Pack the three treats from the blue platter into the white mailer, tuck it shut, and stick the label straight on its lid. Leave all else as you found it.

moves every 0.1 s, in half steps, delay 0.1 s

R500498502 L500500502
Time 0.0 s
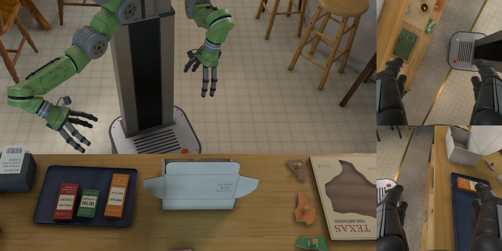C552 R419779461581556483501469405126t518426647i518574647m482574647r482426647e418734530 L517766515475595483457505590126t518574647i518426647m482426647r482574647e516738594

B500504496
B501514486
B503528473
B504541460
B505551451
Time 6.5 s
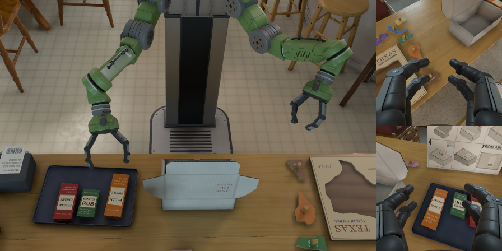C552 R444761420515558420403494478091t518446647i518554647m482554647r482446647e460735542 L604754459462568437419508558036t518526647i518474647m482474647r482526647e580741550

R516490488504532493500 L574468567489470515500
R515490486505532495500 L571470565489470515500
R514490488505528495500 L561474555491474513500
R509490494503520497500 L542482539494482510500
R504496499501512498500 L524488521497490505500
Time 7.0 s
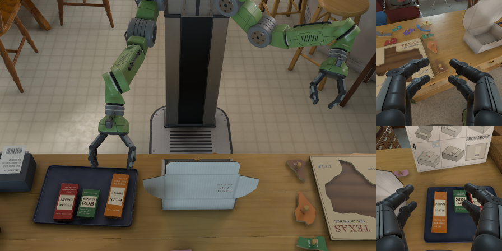C552 R448759416496561421400500505091t518446647i518554647m482554647r482446647e464732541 L622746475472557423406501535036t518526647i518474647m482474647r482526647e578740559

R500498500
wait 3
R500498502
hold
R501498504 L499498504
hold
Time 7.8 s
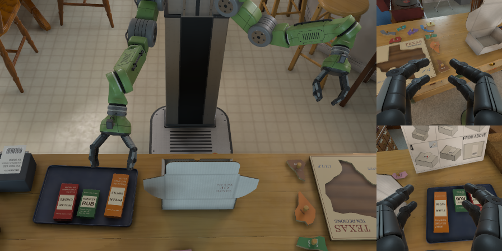C552 R448758416494562421400500508091t518446647i518554647m482554647r482446647e464731541 L624745477473556422405500532036t518526647i518474647m482474647r482526647e578740559

L499498504
R499498502
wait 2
R499506502e500506498 L499506502e500506500
R500520502e500520498 L499518502e500520500
R500536502e500536498 L499534502e500536500
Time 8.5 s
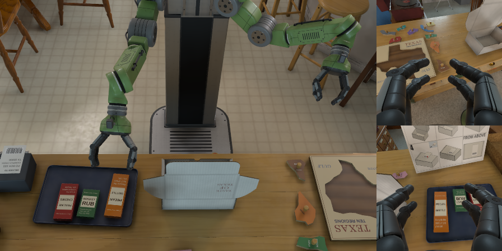C552 R448759416494562421400500508091t518446647i518554647m482554647r482446647e464732541 L624746477473556422405500532036t518526647i518474647m482474647r482526647e578740560

R500546502e500544500 L500546502e500546500
R499552502e500548500 L500554500e498548500
R499550502e500548500 L500550502e500546500
R499546502e500548498 L499546502e500546500
R499544502e500546498 L499542502e500546500
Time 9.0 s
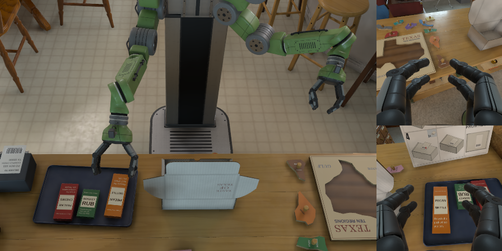C552 R448771416494562421400500508091t518446647i518554647m482554647r482446647e464743541 L624758477473556422405500532036t518526647i518474647m482474647r482526647e578752560

R500544502e500546498 L499544502e500546500
R500544500e500544498 L500544502e502546500
R500542500e500544498 L500542502e502546500
R499534502e500542498 L500534502e504542499
R499522502e500532498 L499522502e503530497
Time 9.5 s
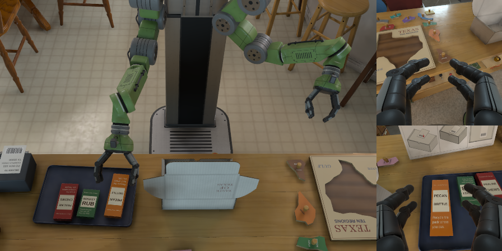C552 R448783416494562421400500508091t518446647i518554647m482554647r482446647e464755541 L624770477473556422405500532036t518526647i518474647m482474647r482526647e578764560

hold
hold
hold
hold
hold
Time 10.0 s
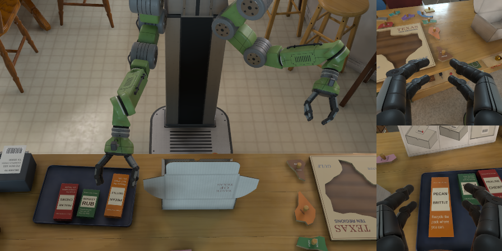C552 R448786416494561421400500508091t518446647i518554647m482554647r482446647e464759541 L624773477473556422405500532036t518526647i518474647m482474647r482526647e578768560

R500504500t500506500i500496500m500496500r500504500
R499508496t500512500i500490500m500490500r500510500e499510494
R499514494t500508500i500495500m500495500r500505500
R496516493t500507500i500489500m500489500r500511500
R496518491t500495500i500498500m500498500r500502500
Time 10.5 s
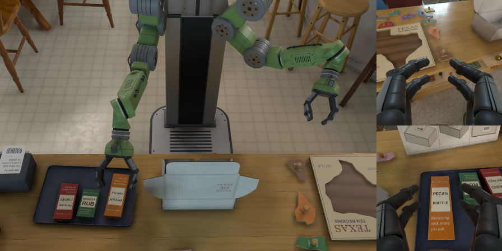C552 R448788415494562421400500508075t518456647i518547647m482547647r482453647e464760540 L624773477473556422405500532036t518526647i518474647m482474647r482526647e578768560

R496524491t500498500i500495500m500495500r500505500
R498524490t500499500
R498524490t500504500
R498520492t500504500i500499500m500499500r500501500
R499518496t500507499i500489499m500489499r500511499
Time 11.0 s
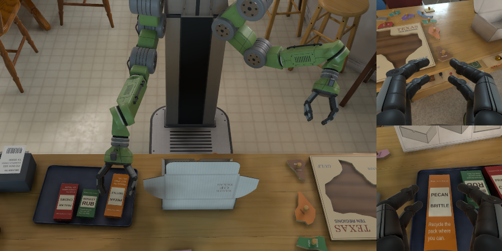C552 R447794412494562421400500508070t518456647i518542647m482542647r482458647e464762537 L624773477473556422405500532036t518526647i518474647m482474647r482526647e578768560

R500512498t500517497i500474495m500474495r500526495
R500508498t500501500i500502500m500502500r500498500
R500506500
R498508500t500491501m500510501r500490501
Rr500495500
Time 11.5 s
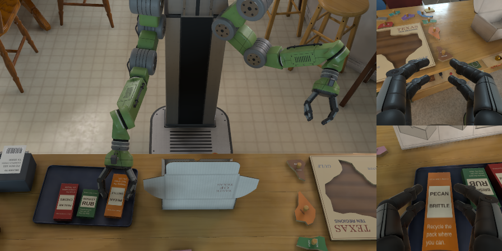C552 R447797411494561421400500508061t518461647i518538647m482538646r482461647e463763537 L624773477473556422405500532036t518526647i518474647m482474647r482526647e578768560

Ri500502500m500506500
R499504502500500500500
Rm500505500r500501500
Rt500503500i500497500m500499500r500503500
Rt500509500i500492500m500490500r500509500
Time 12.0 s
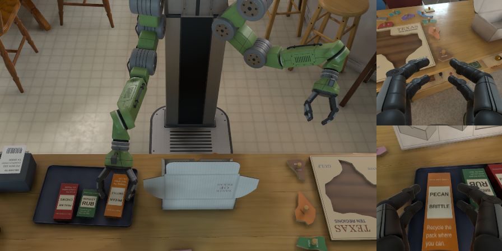C552 R447797411493561421400500508067t518458646i518541647m482543646r482458646e463763536 L624773477473556422405500532036t518526647i518474647m482474647r482526647e578768560

Rt500511500i500489500m500488500r500512500
Rt500505500i500495500m500489500
Rt500504500i500495500m500495500r500505500
Ri500496500m500497500r500504500
Rt500511498i500484496m500484497r500516497
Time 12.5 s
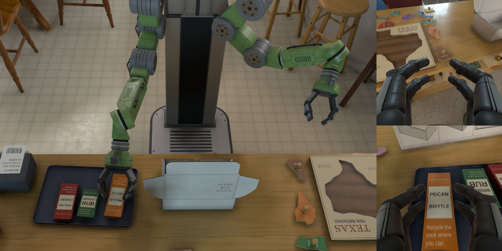C552 R447797411494561421400500508048t518468646i518532647m482534646r482465647e463763536 L624773477473556422405500532036t518526647i518474647m482474647r482526647e578768560

Rt500519494i500472490m500471491r500530491
Rt500520493i500471489m500467489r500533489
R500500502t500492502i500511503m500497500r500504500
R499494502500496500500m500497501
R499480502500490500500m500496501
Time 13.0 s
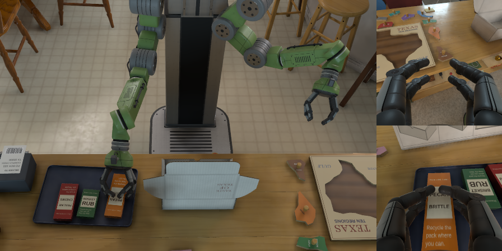C552 R447797411494561421400500508005t518486642i518507639m482533646r482467646e463763536 L624773477473556422405500532036t518526647i518474647m482474647r482526647e578768560

R499466502500482500500m500494500r500506500
R503456505500472500500r500507500
R509456510500464500500m500493499r500508499
R514458515500460500500m500492499
R516464517500460500500m500491498r500509498
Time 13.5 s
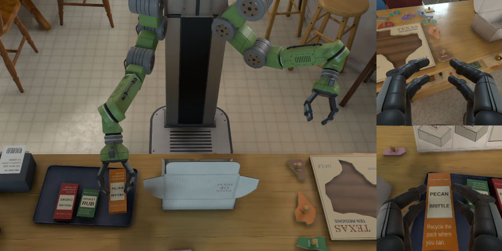C552 R449789412511561422401500485043t518470646i518529646m482534648r482467647e461760536 L624773477473556422405500532036t518526647i518474647m482474647r482526647e578768560

R518466516500460500500
R520466516500460500500m500490498r500510498
R520466516500460500500m500489498
R519466518500462498500r500511498e481488474 Le500498500
R519466518500462498500m500488497
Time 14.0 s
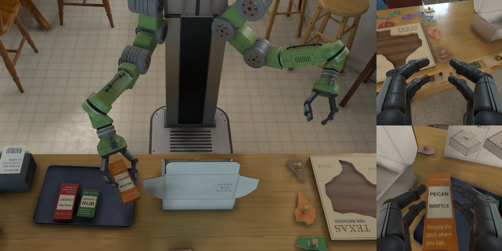C552 R455780417538561431412499452043t518470646i518529646m482533647r482467647e457757532 L624773477473556422405500532036t518526647i518474647m482474647r482526647e578768560

R520468516500460500500r500512497
R528470514502460500500m500487497r500513497
R540474513502460500500m500487497
R560482508500460500500m500486497r500514497
R577492504500460500500m500485497
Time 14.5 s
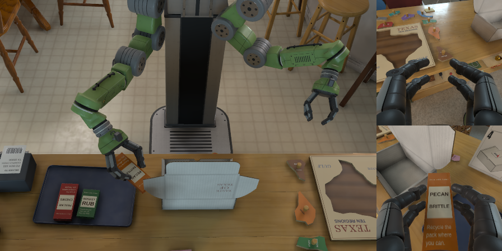C552 R464773420559561448434499425043t518470646i518529646m482533647r482467647e453751525 L624773477473556422405500532036t518526647i518474647m482474647r482526647e578768560

R591498501502460500500r500515497
R597500499500462500500m500484497r500516497
R601500500500462500500
R601500500500460500500m500483496r500517496
R600500499500460500500
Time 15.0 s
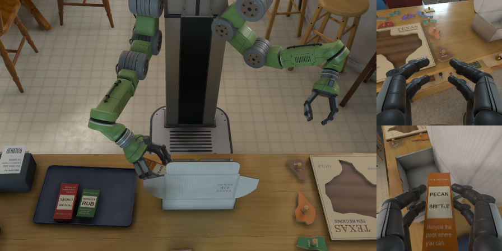C552 R489773421574562472465500406043t518470646i518529646m482533647r482467647e457747515 L624773477474556422405500532036t518526647i518474647m482474647r482526647e578768560

R598500499500462498500m500482496r500518496
R595500500500464498500
R584500500500468500500m500481496r500519495
R564498501500476500500
R540498503500484500500m500480495r500520495
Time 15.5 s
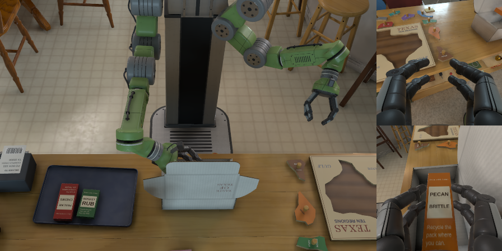C552 R514774421579561498497500400043t518470646i518529646m482533647r482467647e465740501 L624773477474556422405500532036t518526647i518474647m482474647r482526647e578768560

R517498502
Rm500479495r500521495
R499498502
Rm500478495
Rr500522494
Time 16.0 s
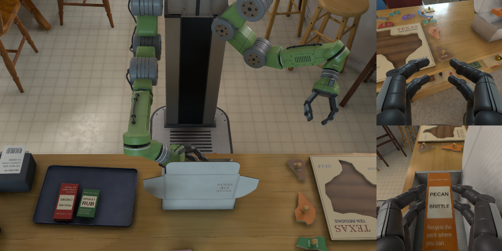C552 R517774421579561502502500400043t518470646i518529646m482533647r482467647e468738497 L624773477473556422405500532036t518526647i518474647m482474647r482526647e578768560

Rm500477494
R497498503r500523494
Rm500476494
Rr500524494
Rm500475494
hold
Rr500525493
R499502502m500474493r500526493
R499512502
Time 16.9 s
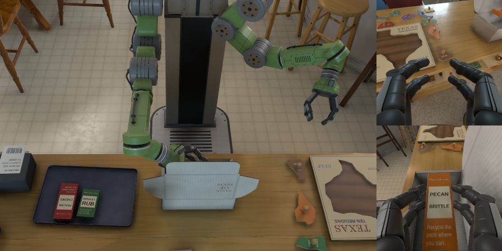C552 R517774421579561502502500400043t518470646i518529646m482533647r482467647e468738497 L624773477473556422405500532036t518526647i518474647m482474647r482526647e578768560

R499532502e500530498 Le502498500
R500556502m500473492r500527492
R500572502
R500572502m500472492r500528492
R499564502498500500500
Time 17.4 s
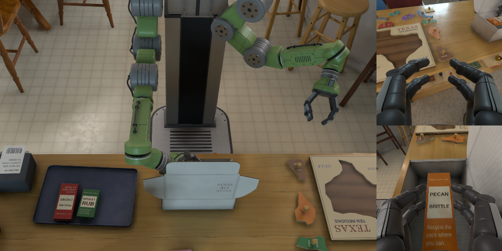C552 R517787421579561502502500400043t518470646i518529646m482532647r482467647e468744497 L624773477474556422405500532036t518526647i518474647m482474647r482526647e578768560

R499550504m500471491r500529492
R500534502
R500518502r500529491
R499506502m500470491r500530491
hold
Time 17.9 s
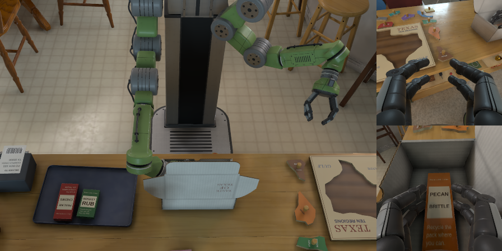C552 R518797421579561502503500400043t518470646i518529646m482532647r482468647e468749497 L624773477473556422405500532036t518526647i518474647m482474647r482526647e578768560

Rm500470490
R499502502m500469490r500531490
hold
Rt500494500i500507500m500475491r500525492
Rt500488500i500512500m500481493r500519494
Rt500483500i500517500m500488496r500511497
Rt500482500i500519500m500497499r500503499
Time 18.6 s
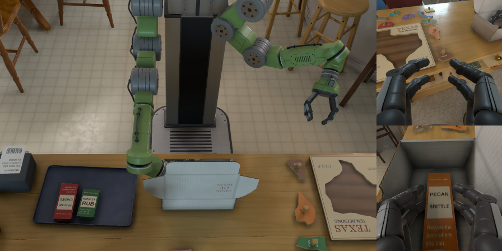C552 R518797421579561502502500400054t518465646i518534646m482533646r482468646e468749497 L624773477473556422405500532036t518526647i518474647m482474647r482526647e578768560

Rt500485500i500516500m500503501r500496501
Rm500507501r500492501
Rm500510501r500488501
Rm500514501r500485501
Rm500515500r500483500
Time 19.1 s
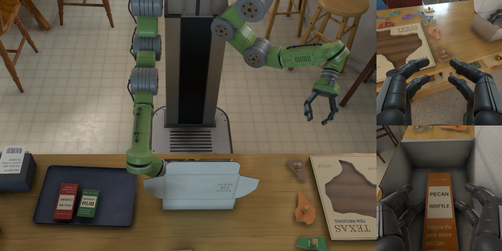C552 R518797421579561502502500400094t518445647i518555647m482539647r482463647e468749497 L624773477473556422405500532036t518526647i518474647m482474647r482526647e578768560

Rm500512500r500483500
Rm500507499r500485499
Rr500487499
hold
Rm500501500r500494499
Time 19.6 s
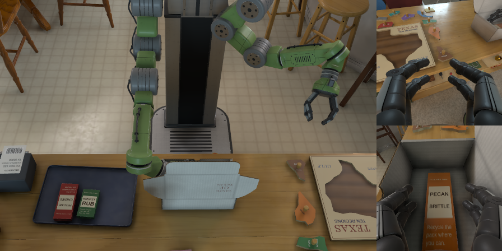C552 R518797421579561502502500400095t518444647i518555647m482555647r482444647e468749497 L624773477473556422405500532036t518526647i518474647m482474647r482526647e578768560

R499498502
R499494502r500499499
R497480503r500503500
R495458503r500505501
R493434504r500505501
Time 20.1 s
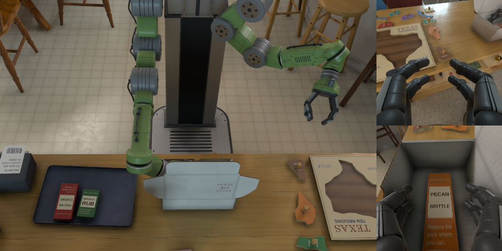C552 R517796421579561502502500400095t518444647i518555647m482556647r482439646e468749497 L624773477473556422405500532036t518526647i518474647m482474647r482526647e578768560

R489416505
R477418506500504500500
R458434504500512500500
R435456505502520500500
R413478505502528500500
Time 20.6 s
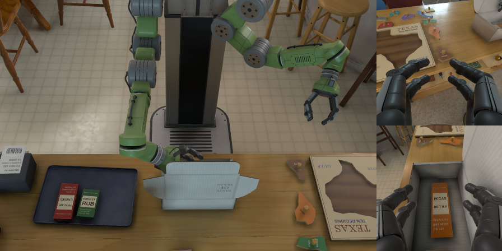C552 R514779422579562499500499400095t518444647i518555647m482556647r482444647e465743500 L624773477473556422405500532036t518526647i518474647m482474647r482526647e578768560

R398494504500534498500
R390500504500536500500
R390500506500538500500
R394498503500538500500
R396500504502536500500
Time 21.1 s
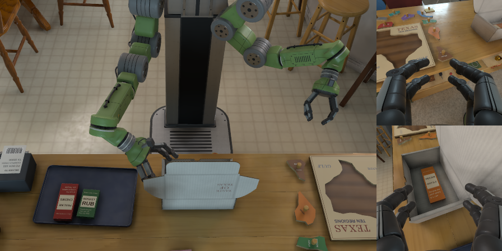C552 R486775422574562474468499405095t518444647i518555647m482556647r482444647e456747512 L624773477473556422405500532036t518526647i518474647m482474647r482526647e578768560

R398498504500536500500
R398498502500536500500
R398500502500536502500
R396500504500538502500
R396500504500538500500
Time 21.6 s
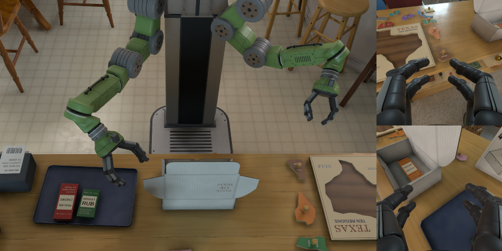C552 R458775421562562452438500421095t518444647i518555647m482556647r482444647e449750521 L624773477473556422405500532036t518526647i518474647m482474647r482526647e578768560

R396498502500538500500
R394500503500538502500
R400502501500538502500
R409506497500538502500
R423512490500538500500
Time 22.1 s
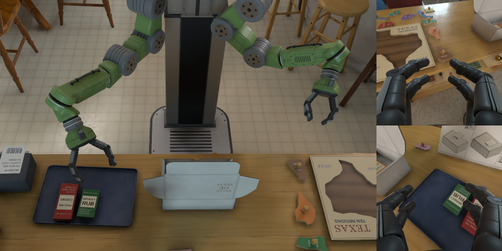C552 R432775421544562435417500444095t518444647i518555647m482556647r482444647e444751526 L624773477473556422405500532036t518526647i518474647m482474647r482526647e578768560

R438518482498538500500
R449524475499540502500
R455530474500540502500
R457528473500540502500
R459526475500536502500
